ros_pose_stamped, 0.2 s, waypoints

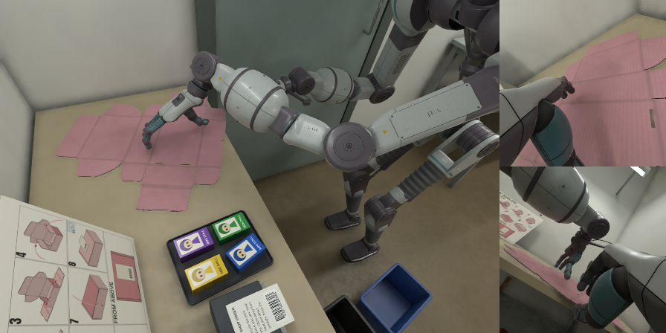R 630 -240 837, 76 9 -65, 64 9 76, 25, tips 21 34 153, 30 79 154, 6 80 154. L 880 -161 825, 1 1 -100, -95 -31 -1, 119, tips 21 45 130, 30 -160 131, 6 -161 132. Base. Camera 892 565 1474, -24 -62 -75, -96 28 7
right_pose: {position: {x: 0.6295, y: -0.2398, z: 0.8374}, orientation: {x: 0.598, y: 0.682, z: 0.314, w: 0.280}}
right_gripper: {position: 0.0251}
right_thumb: {thumb_x: 0.0214, thumb_y: 0.0343, thumb_z: 0.1529}
right_index: {index_x: 0.0297, index_y: 0.0792, index_z: 0.1542}
right_middle: {middle_x: 0.0060, middle_y: 0.0802, middle_z: 0.1541}
left_pose: {position: {x: 0.8804, y: -0.1605, z: 0.8245}, orientation: {x: -0.809, y: 0.588, z: -0.002, w: 0.007}}
left_gripper: {position: 0.1190}
left_thumb: {thumb_x: 0.0212, thumb_y: 0.0446, thumb_z: 0.1299}
left_index: {index_x: 0.0299, index_y: -0.1596, index_z: 0.1309}
left_middle: {middle_x: 0.0056, middle_y: -0.1606, middle_z: 0.1315}
base: {forward: 0.0000, left: 0.0000, turn_left: 0.000}

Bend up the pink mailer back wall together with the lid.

right_gripper: {position: 0.0269}
right_thumb: {thumb_x: 0.0216, thumb_y: 0.0340, thumb_z: 0.1531}
right_index: {index_x: 0.0297, index_y: 0.0819, index_z: 0.1546}
right_middle: {middle_x: 0.0059, middle_y: 0.0816, middle_z: 0.1543}
left_pose: {position: {x: 0.8792, y: -0.1622, z: 0.8015}, orientation: {x: -0.808, y: 0.588, z: -0.004, w: 0.006}}
left_thumb: {thumb_x: 0.0213, thumb_y: 0.0448, thumb_z: 0.1297}
left_index: {index_x: 0.0298, index_y: -0.1600, index_z: 0.1312}
left_middle: {middle_x: 0.0057, middle_y: -0.1606, middle_z: 0.1315}
base: {forward: 0.0001, left: -0.0001, turn_left: 0.000}
